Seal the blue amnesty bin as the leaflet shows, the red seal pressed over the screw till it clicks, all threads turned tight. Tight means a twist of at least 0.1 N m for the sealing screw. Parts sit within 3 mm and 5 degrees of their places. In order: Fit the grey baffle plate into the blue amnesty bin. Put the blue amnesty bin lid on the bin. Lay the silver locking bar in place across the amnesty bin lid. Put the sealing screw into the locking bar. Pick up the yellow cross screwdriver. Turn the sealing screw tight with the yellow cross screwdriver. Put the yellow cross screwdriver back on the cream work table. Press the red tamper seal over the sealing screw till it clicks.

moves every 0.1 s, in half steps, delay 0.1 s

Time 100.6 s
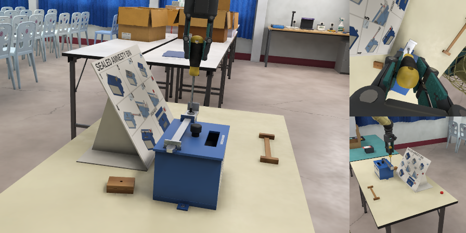C517 R512530487498600499600502496031e608413530

hold
R500502497502502499500
R499498498502500499500
R499494498502482499500
R500492500500460500500
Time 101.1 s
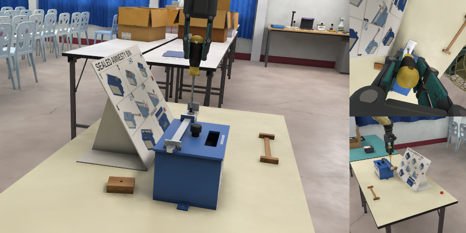C517 R512530487499600500600501497031e609412529

R502494499500430500500e487522561
R502498499500406500500
R500500500500396500500e479542580
R502498499500392500500
R502498499500392500500e478548568
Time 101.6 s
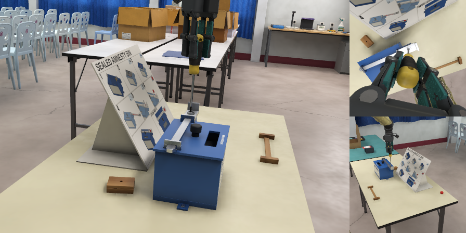C517 R512529486500600499572501569031e605419545

R502500499500392500500
R500502500500392500500e478550558
R503500500500394500500
R503500500500394500500e479550550
R503500500500392500500
